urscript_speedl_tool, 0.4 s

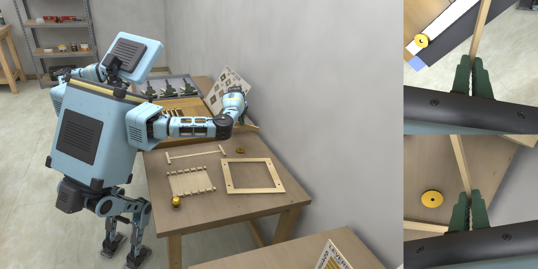R 267 773 1341, 30 95 9, 64 -27 72, 6. L -509 777 1584, 7 100 3, -55 6 -83, 6. Base. Camera 1712, 2 54 84, 100 -4 0

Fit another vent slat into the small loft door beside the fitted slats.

speedl(in_tool([0.229, -0.109, -0.098, -0.07, -0.08, -1.25]), a=5) # right
rq_move(255) # right
speedl(in_tool([-0.061, 0.005, -0.006, -0.11, -0.07, -0.19]), a=5) # left
rq_move(255) # left
set_base([0.000, 0.000, 0.000])
